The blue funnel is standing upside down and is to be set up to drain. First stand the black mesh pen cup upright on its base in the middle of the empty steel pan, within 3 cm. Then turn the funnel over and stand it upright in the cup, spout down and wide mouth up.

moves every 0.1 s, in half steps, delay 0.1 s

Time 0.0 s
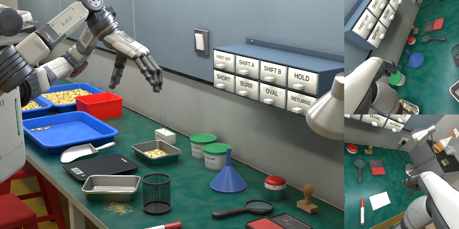C516 R475576595501600500597499476096t515488623i521606624m504606625r487607622l472604602e411557552 L468597688500600500403500523096t515512623i521394624m504394625r487393622l472396602e412590736

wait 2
Li501500500r500511501l500502501
Li502500500m501500500r500542494l502524507
Li502500500m502500500r502563467l506554496
Lr503550448l507561468
Ll505538455
Ll501510465
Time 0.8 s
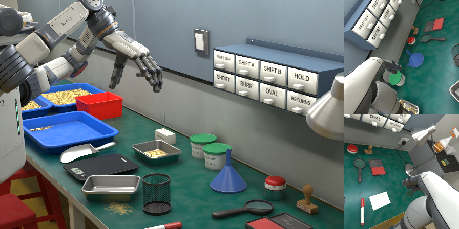C516 R475576595501600500597499476096t515488623i521606624m504606625r487607622l472604602e411557552 L468597688500600500403500523096t515512623i523394624m506394625r490460580l478459586e412590736

Ll500500486
Lr500499495l501500495
Rt500499499i500502499 Ll500499497
Rt500492497i500509496m500505498r500503499
Rt498485492i500517490m500514492r500510495l499505497 Ll500499499
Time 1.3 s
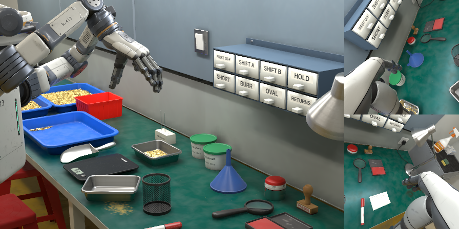C516 R475576595501600500597499476096t515488623i521606624m504606625r487607622l472604602e411557552 L468597688500600500403500523096t515512623i523394624m506394625r490460567l479461560e412590736

Rt499480487i500522485m500518487r500514491l499511492
Rt499484487i500517487m500517486r500519485l498517485
Ri500511490m500512490l499513488
Rt501496495i500504495m500506495
Rr500504497l499505495
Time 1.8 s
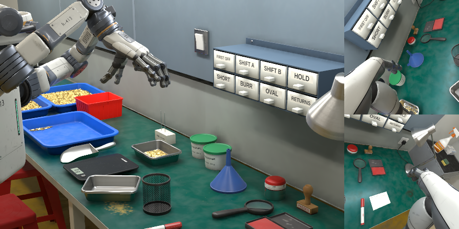C516 R475576595501600500597499476096t514465607i521630608m504629609r487628606l470621588e411557552 L468597688500600500403500523096t515512623i523394624m506394625r490460566l479461560e412590736

Rt501501501i500498501m500499501r500500501l500502498 Lt500499500i501501500m500501500
R501512507500496500500t500508508i500487510m500488510r500489509l502489511 Lt500488501i500515501m500512500
R504532518500490500500t500512510r500488510l502489511 Li500515501
R508554529500484500500t500511508i500487509m500488509r500487509l502489510 Lt500486501i500513500m500512500
R510572539500478500500t500508505i500489507m500488508r500488507 Lt500489500i500511500m500512500
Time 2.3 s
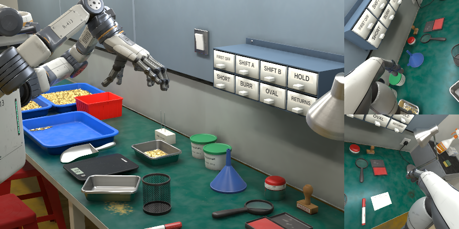C516 R475581597501600500598499481096t515473615i521618617m504620617r487620614l472613596e412561551 L468597688500600500403500523079t515501624i523409625m506405625r490460566l479461560e412590736

R510584546500474500500i500496503m500495503r500495503l500496503 Lt500488500i500512500m500512500
R510588550502472501500t500504502i500495503m500495503r500496503l500497502 Lt500488500i500512500m500512500
R510588550502472501500t500504502m500497501e521538502 Lt500489500i500512500m500512500
R511588548500474500500t500504502i500498501m500499500 Lt500490500i500505500m500512500
R511590548500472500500t500508502i500492503m500495502 Lt500492500i500505500m500505500
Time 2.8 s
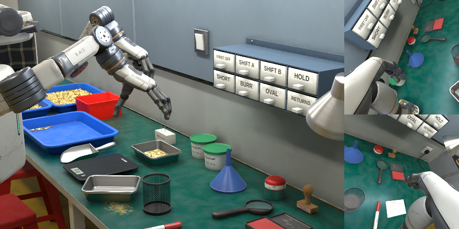C516 R478603610501600500600499505096t515482620i521609622m504610623r487611620l472607600e419571551 L468596688500600500403500523043t515483625i523427625m506424625r490460566l479461560e411589736

R511590548500472500500t500502501i500499500m500500501r500499500 Lt500497500m500504500
R511586548500474500500t500508502i500496501m500499500 Lt500501500i500501500m500501500
R510588550502474501500t501517504i500493502m500496500 Lt500494499i500503499m500505499r500500499l500500499
R511586548502474501500t500498500i500503499m500501500e519544521 Lt500499500i500501500m500501500r500501500l500500499
R511582544500474500500t500492498 Lt500493499i500504500m500503499r500500499
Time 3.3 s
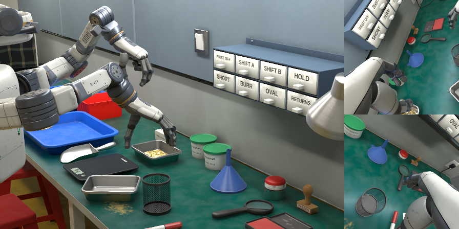C516 R481628623500600500595500530093t515496624i521601625m504606624r487610620l472607600e425585556 L468597688500600500403500523031t515476624i523431625m506431625r490460566l479461559e411590736

R508568538501478498500 Lt500501500i500499500m501499500r500500501l500500501
R504548527501486498500
R503528515500492500500
hold
Lr500500499
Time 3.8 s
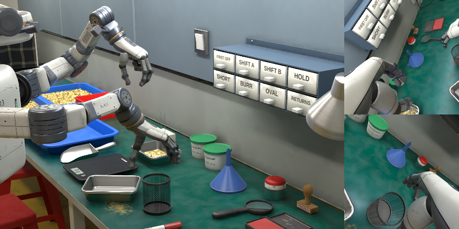C516 R483641631500600500590501544096t515485621i521608622m504609624r487610620l472607600e427591560 L468597688500600500403500523031t515476624i523430625m507430625r490460567l478461560e412590736

hold
hold
R500500500
R503504499
R509522496501500498500
R514542494
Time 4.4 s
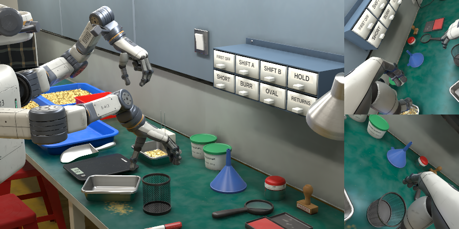C516 R484643630500600500590500544096t515485621i521609622m504610624r487610620l472607600e427592560 L468596688500600500403500523031t515477624i523430625m507430625r490460566l478461560e412590736

R510558494
R503560499
R500550500e499524502
R500534500e499514502
R500518500e501506503
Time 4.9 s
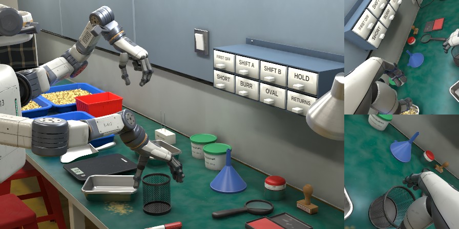C516 R485656630500600500590500544096t515485621i521609622m504610624r487610620l472607600e427599561 L468596688500600500403500523031t515477624i523430625m507430625r490460566l478461560e411589736

hold
hold
hold
Rt500506503i500495503m500492502r500494502l500494504
Rt500511503i500490503m500487501r500489502l500491506
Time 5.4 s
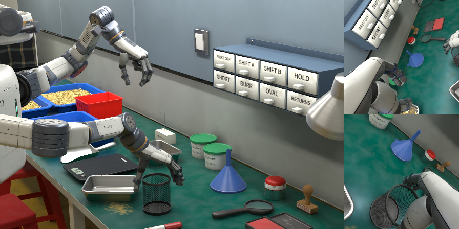C516 R485657630500600500590500544096t515486622i521608623m504608625r487608620l472606601e427600561 L468596688500600500403500523031t515477624i523430625m507430625r490460566l478461560e412590736

Rt500511503i500489503m500488501r500490501l500491505
Rt500508501i500490501m500488500r500488500l500494503
Rt500508500i500488500m500488500r500488500l500493503
Rt500499500i500490500m500489500r500488500l500493503
Rt500497500i500497500m500495500r500495500l500492503
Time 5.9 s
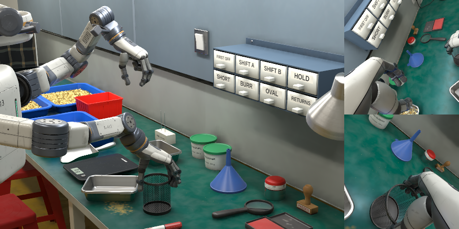C516 R485657630501600500590499544076t515498624i521589626m504589625r488588622l472593608e427600561 L468597688500600500403500523031t515477624i523430625m507430625r490460566l478461560e412590736

Rt500505501i500501500m500501500r500497500
Rt500514501i500499500m500501500
Rt500519501i500495500m500499500
Ri500493500m500496499
Rt500511500i500492500m500494499
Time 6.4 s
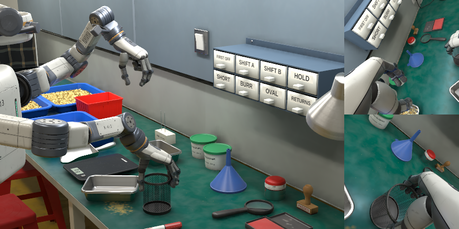C516 R485657630500600500590500544073t515502625i521590625m504590625r488586622l472588610e427600561 L468597688500600500403500523031t515477624i523430625m507430625r490460566l478461560e412590736

hold
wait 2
R500478500
R497454501
R492432507
R480428517
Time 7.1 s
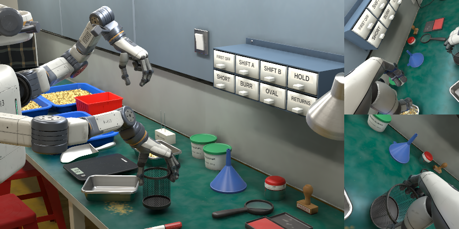C516 R485649630501600500590499544073t515501624i521590625m504590625r488586622l472588610e427596560 L468597688500600500403500523031t515477624i523430625m507430625r490460566l478461560e412590736

R455446536e503464508
R434470551e505474516
R420488560e506480523
R419496562
R417498561
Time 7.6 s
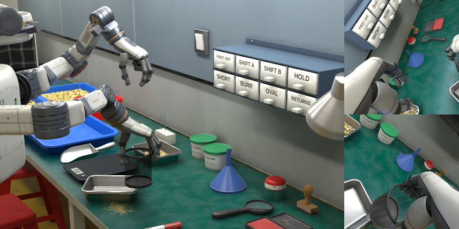C516 R467641643501600500590499544073t515501624i521590625m504590625r488586622l472588610e429589565 L468597688499600500403499523031t515477624i523430625m507430625r490460566l478461560e412590736

R420496560
R423500559t501512501
R429504556499498502500
R451516538
R475526519e505536516
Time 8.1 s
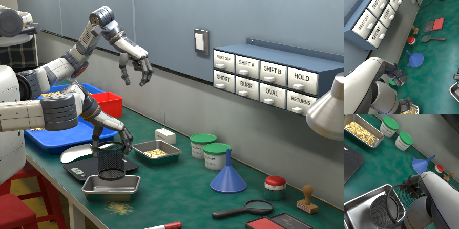C516 R449642657501600500590499545073t515501625i521590625m504590625r488586622l472588610e431589577 L468596689500600500403500523031t515477624i523430625m507430625r490460566l478461560e412590736

R491520504
R499508502
hold
hold
R511514496
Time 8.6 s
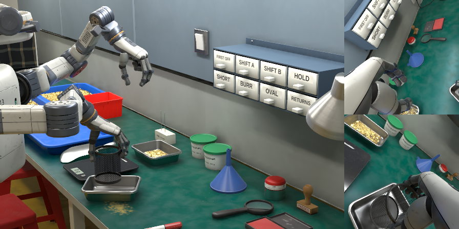C516 R448645658500600500590500545073t515501625i521590625m504590625r488586622l472588610e431593578 L468597689500600500403500523031t515477624i523430625m507430625r490460566l478461560e411589736

R518530496e499530493
R513544496501502503500e497552496
R504548500e495562497
R500536500500500500500e495544502
R498524499e496530500
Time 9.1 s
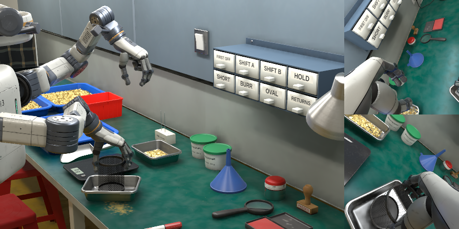C516 R450655658499600500590501544073t515501625i521590625m504590625r488586622l472588610e430605577 L468596688500600500403500523031t515477624i523430625m507430625r490460566l478461560e412589736

R500512500
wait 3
Rt500506500i499497500m500498500
Rt501500500i500499500m500499500
Rt500498500i500502500m500502500r500502500l500502499
Rt500496500i500504500m500504500r500505500l500504499
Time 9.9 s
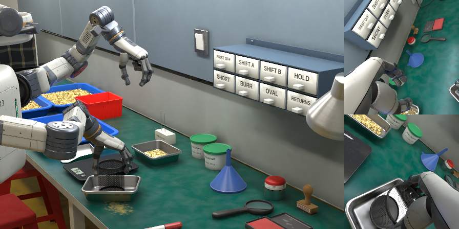C516 R450656658499600500590500544076t516499624i521591625m504590625r488586622l472588610e430607577 L468597688500600500403500523031t515477624i523430625m507430625r490460566l478461560e412590736

Rt500491499i500512500m500513500r500516500l500512495
Rt500491499i500509500m500511500r500515500
Rt500496500i500506500l500508496
Ri500501500m500501500
R500488500 L505512498499498497500
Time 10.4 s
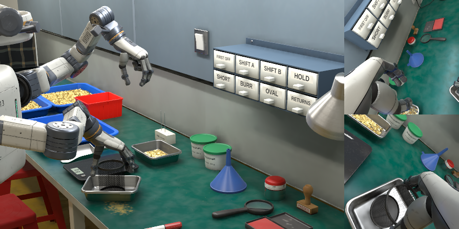C516 R450657658499600500590501544096t515491624i521602625m503602625r487602622l472601604e430607577 L468597688500600500403500523031t515477624i523430625m507430625r490460566l478461560e412590736

R500464500 L513534496496496489500
R503444495503500499500 L526560493496494482500
R507434486509500500500 L534582490495492475500
R514436469518498500500 L540596487492490471500
R519448454528498498500 L542596488491490469500
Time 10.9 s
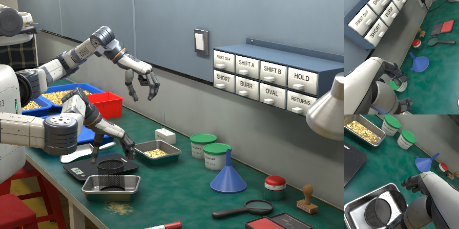C516 R452643654499600507590497544095t515491624i521602625m503602625r488602622l472601604e430602571 L476614686517598497403517517031t515477624i523430625m507430625r490460566l478461560e400593740

R524456445534500499500 L548592484489490468500
R525458441538500499500 L559586481490488470500
R525458441538498499500 L573572474493486478500
R525458441536498500500 L590552469496480494500
R525460441536498500500e443514426 L601534468500476504500
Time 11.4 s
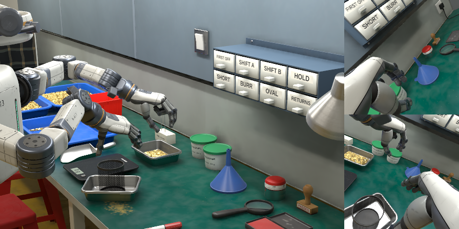C516 R458630640500592540589482542095t515491624i521602625m503602625r488602622l472601604e418607546 L495634681536593495407537503031t515477624i523430625m507430625r490460566l478461560e410596737

R524462443536500500500e443510435 L606518468501476507500e615516437
R527460442537500498500 L609510466501476507500e606510428
R525462446536498500500 L609508466503476508500e598510417
R522468453530500499500 L607508467503476508500e590510407
R516474463523500498500 L604508468503478508500e580502399
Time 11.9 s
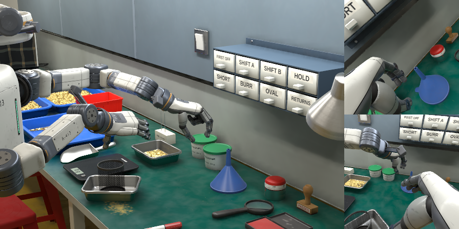C516 R465620626500575566588469535095t515491624i521602625m503602625r488602622l472601604e405610532 L523638673529596503406529483031t515477624i523430625m507430625r490460566l478461560e438599717

R510484480513500500500 L588506473502480505500
R505494491506500501500 L567504478501484503500
L542500488500490500500
L519498494500496500500
hold
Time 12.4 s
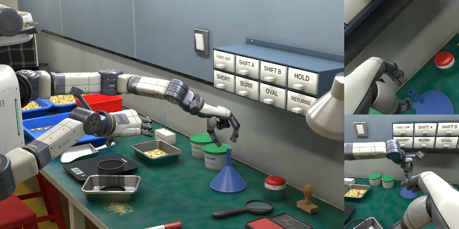C516 R466617623500570571588466533095t515491624i521602625m503602625r488602622l472601604e403611531 L538640669524597507407525473031t515477624i523430625m507430625r490460566l478461560e448599700

hold
hold
L505510503499500506500
L507524504495500513500
L508536502494500521500
L506542501494500526500
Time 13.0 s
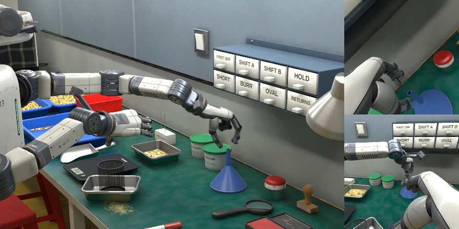C516 R466617624500571571588466533095t515491624i521602625m503602625r488602622l472601604e403611531 L539643670518598505406518472031t515477624i523430625m507430625r490460566l478461560e449600696

L504540500494500524500
L503534499495500520500
L500530500496500512500
L500526500
L500516500
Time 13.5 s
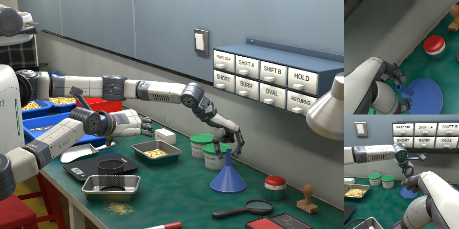C516 R466617624500571571588466534095t515491624i521602625m503602625r488602622l472601604e403611531 L539653670501600500404501472031t515477624i523430625m507430625r490460566l478461560e451602688

L500506500500500500500
hold
hold
Lt500495500i500504500m500505500
Lt500489500i500510500m500511500
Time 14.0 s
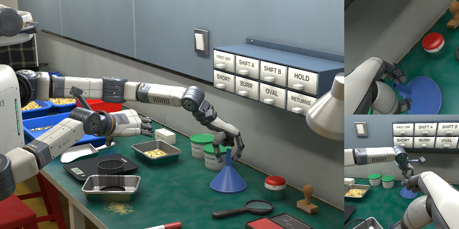C516 R466617624500571571588466533095t515491624i521602625m503602625r488602622l472601604e403611531 L539654670501600500404501472030t515476624i523431625m507431625r490460566l478461560e451603688

Lt500489500i500511500m500511500
Lt500496499i500501500m499502499l500500499
Lt502483494i499507497m499507496r500500498l500500498
Lt503471487i498513495m499513493r500500497l501500497
Lt505464481i497519492m499518491r500500497
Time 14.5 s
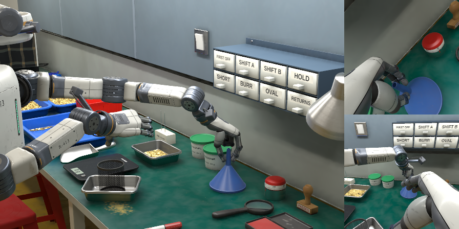C516 R466617624500571571588466533095t515491624i521602625m503602625r488602622l472601604e403611531 L539654670501600500404501472009t516464623i524439624m506440624r490460564l479461558e451603688

Lt504468483i497517493m499517492r500500497l501499497
Lt502476489i497513495m499514494r500500497
Lt502479491i498512496m500513494r500500497l500500498
Lt502480491i498511496r500500497l500500498
Rt500496498i500505498m501506499r500506499l500505498 L500496500t502482493m500511495l500500498
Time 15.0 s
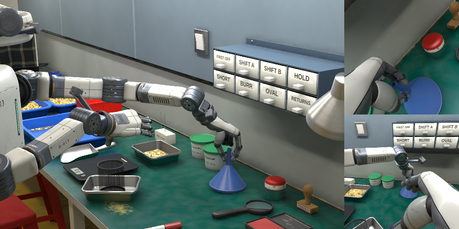C516 R466617624500571571588466533095t515491624i521602625m503602625r488602622l472601604e403611531 L539654670501600500404501472008t516463623i524440625m506440624r490460560l479460554e451603688

R501502503503500499500t500487494i500518490m501516493r500513495l500516489 L497476501496500500500t501483493i498510496m500510495r500499497l500499498
R500502504504500500500t501480489i500516490m500520489r500516491 L492456503491500500500t501484494i498509497l500499498
R499500506507500499500t499483491i500514491m500514492 L477454506485502495500m500509496
R499500506509500500500t497491494i500507495m500507495r500509494l500505495 L461462507478504486500t500484494r499499499l500499499e465496596
R500502509512500499500t499497498l499504496 L444470512473506482500t501483493l500499499e450498612
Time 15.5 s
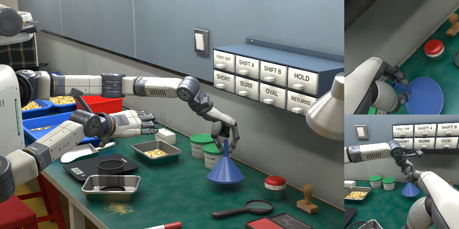C516 R466618625500567574588464532096t515471614i521621614m504622615r487620613l472616593e402613531 L534645670506599490404503473009t516464623i524440625m506440624r490459557l478459552e447601701

R500502509513500500500 L437474513471506481500t501480492i498511496m500511495r499498499
R499502511515498501500 L432476510470506480500t502476489i498513495m500513493
R499502511518498500500 L432478510468506479500t502474488i498514495m499514493
R501504512518500500500 L432478510468508479500
R501502512516500499500 L432478510470508480500
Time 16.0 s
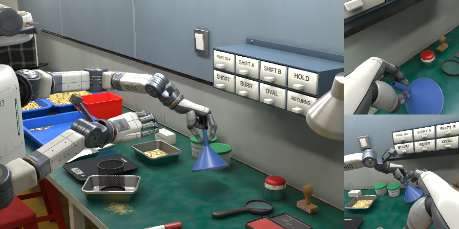C516 R466618628499555583588460527096t515470613i521623613m504623614r487623611l471618592e401618532 L517638672524590463404515476007t515462622i524441624m505440624r490457556l478458551e428601726

R501502512516500499500 L434478511470506480500t503476489i497512495
R499502511518500500500 L434478511468506479500t503477490i497511495m501514493
R499502511518500500500 L435480509468508479500t502478490
R500502513516500499500 L435480509470508480500
R500504513516500499500 L440480508471508487500t502478490m500513493
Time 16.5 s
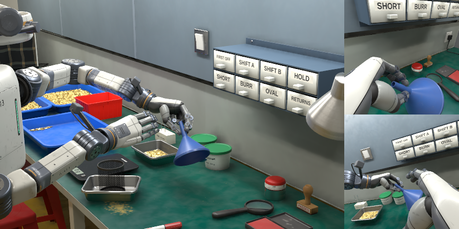C516 R466618632499542591587456521096t515470613i521623613m504623614r487623611l471618591e400625535 L500631674537570439407528476007t515463623i524441624m506440624r490457556l478458551e407596738

R501504512516500499500 L445484508468508497500
R501502512516500499500 L452488507468508506500t502480491i498510496
R501502512518500500500 L459490506468510515500t501485494i498507497m500510495
R500502513518498500500 L463490506469510518500
R500504513516498499500 L464490509469510518500t501486495i498507498
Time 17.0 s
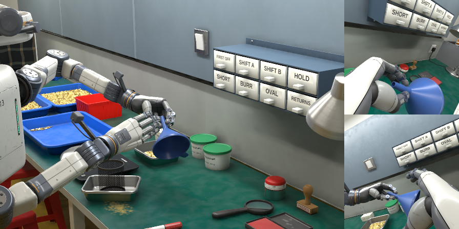C516 R466618635499527596587453514096t515470613i521623613m504623614r487623611l471618591e398635542 L487627674528551419404515476008t515463623i524440624m506440624r490457556l478458551e395589740

R500502513516500499500 L462486508469510518500t501485494
R499502511516500499500 L463488506470510519500t501484494i498508497m500511495
R499502511516500499500 L464488504470510519500
R500502513518500500500 L465490507469510518500
R500502513516500499500 L463490506469510518500
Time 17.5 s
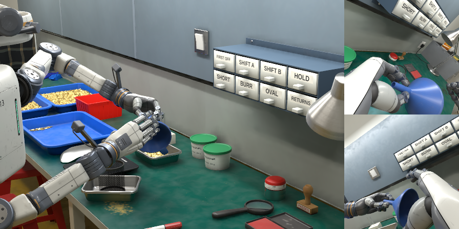C516 R466618638498512599587451507096t515470613i521623613m504623614r487623611l471618591e394646552 L477623675514529405402494484008t515464623i524441624m506440624r490457556l478458551e389584740

R499502511513500500500 L463490506469510518500t502482493i498508497
R500502509512500499500 L463490506470510519500
R501502507509500500500 L464490504471510517500
R502502505507500499500 L471494503478508513500
R500500504506498501500 L481494502484506510500
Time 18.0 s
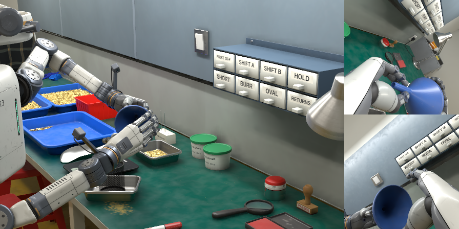C516 R466618640498502600587450502096t515470613i521623613m504623614r487623611l471618591e391652561 L467619676504504400403476496008t515463623i523441624m506440624r490457556l478458551e386581740

L488498501490502506500
hold
hold
hold
R496494521496508500500t500502500r500498502l500499501e511488483
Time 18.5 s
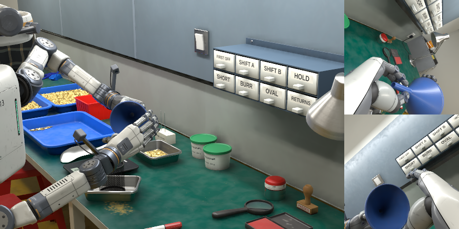C516 R466618641497500600587451502096t515470613i521623613m504623614r487623611l471618591e391652561 L465619676503500400404474498008t515463623i523441624m506440624r490457556l478458551e385580740

R495488540492514498500t500507504i500496502m500498501e527474469
R496488552494510499500t500503502i500497503m500497503e538470479
R499494555497504501500t500506503i500496502m500498501 Lm500512494
R500498549498502499500t501518507i499490504m500495502
R502502537t500499499i500498501m500499500
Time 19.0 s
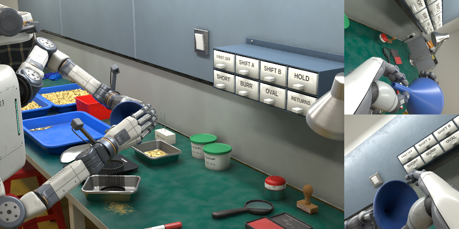C516 R465616654505504600586450498096t515480618i521616616m504620616r487621613l472616593e400646558 L465619676503500400404474498008t515464623i523441624m506440624r490457556l478458551e385580740

R502502519t500505502i500496503m500497502r500497502l500498502
R501500507t500490495i500506498m500502500r500499500l500501499 Lt502481492i498510496
Rt500492496r500500499 Lt501482493i498509497
Rt500491495 Lt502479491i498511496m499514493
Rt500497498i500494504m500495504r500494504l500494505 Lt501482493i498509497m500512494
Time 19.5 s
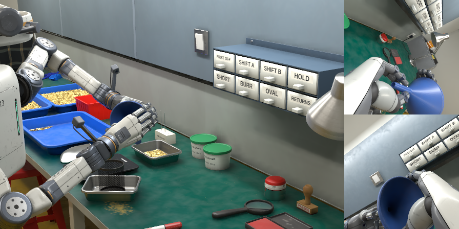C516 R465616656505505600586450498096t515472614i521619616m504620617r487620613l472616593e402645559 L465619676503500400404474498008t515463623i523441624m506440624r490457556l478458551e385580740

Ri500487508m500488508r500489507l500488509
Ri500487508m500488508r500489507l500489508
Ri500497501m500487504r500489505l500492505
Rt500504502i500498500m500502498r500496502l499500500 Lt502479491i498510496m499513493
Rt500507504i500498500m500504497r500499501 Lt502477490i498511496m499515492
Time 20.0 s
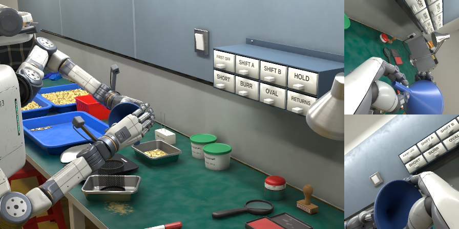C516 R466616656505504600586450497096t515471613i521611622m504606624r488606621l472601604e402645559 L465619677503500400404473497008t515463623i523441624m506440624r490457556l478458551e385580740

Rl500504498 Lt503474488i498513495m499517491
Rt500503502i500496501
hold
Rt500503501
hold
Rt500504501i499494501m500499500 Lt502481493i498509497m499513494
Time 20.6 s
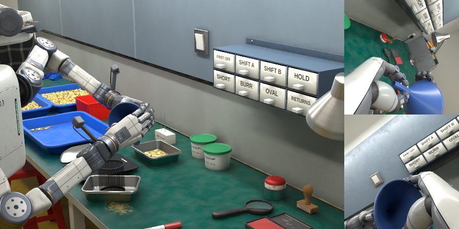C516 R466616656505504600586449498096t516476616i521612622m504610622r488607621l472605602e401645559 L465619677503500400404473497008t515463623i524441624m506440624r490457556l478458551e385580740

Lt501494498i499503499m500504498
Rt500504502i499493502 Lt500501500i500499500m500499500
Rt500505503i500493502 Lt500503500i500497500m501497500
Lt500505500i500495500m500495500
Lt500509501i500492501m500493501r500502504l501502502
Lt500509501i500495501m500494501r500501504l500501503
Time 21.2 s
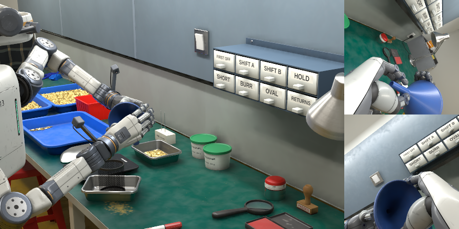C516 R465616656505505600586450498096t516477617i521610623m504610622r488607621l472605602e402645559 L465619676503500400404474498020t515469623i524435625m506434625r490458557l478459551e385581740

Lt500505501i500497501r500502507l501502506
L500500504m501500500l500501504
L503502526m500501500r500500504
L503502551r500500502l500500502e498500499
Rt498504501i500494501m500499500 L506504577r500500502e493504501
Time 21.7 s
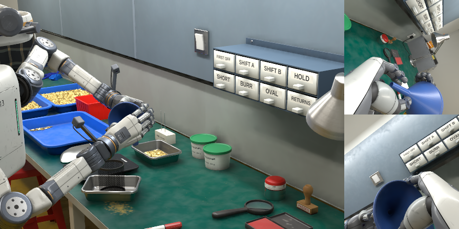C516 R465616656505505600586450498096t516477617i521610623m504610622r488607621l472605602e401645559 L466619682503500400404474498028t514474624i524432626m506432625r490459564l478461557e385580740

L506504586e497504501
L504504558r500500501l501500501
hold
R500498500t500503501i499493502e497506505 L500500500
Re486518518 Ll500500501
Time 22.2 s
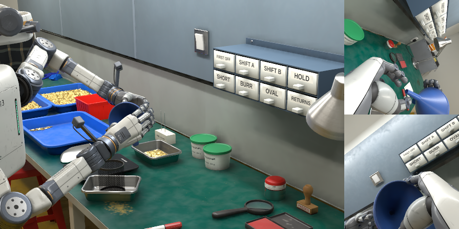C516 R465616656505505600586450498096t515478617i521610623m504609622r488607621l472605602e401645559 L466619694503500400404473498027t514474624i524432626m506432625r490460566l479461559e385581740

R499498502e476530535
Re470536545
Re468536553
R500498500498500499500e474528547 L500500504
R496492500491498500500e498504513 L501500521
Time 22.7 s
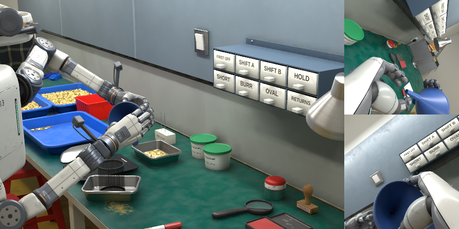C516 R465616656505505600587450499096t515478617i521609623m504609622r488607621l472605602e394654571 L466619694503500400404474498027t514474624i524432626m506432625r490460566l479461560e385581740

R492484503482496500500e518486487 L503502533
R489476504474496498500e525484490 L502502523
R487472503467498499500e530482497 L500502509
R487470503462498499500e544466484
R489474504462498499500t499502501i500492502e557448466
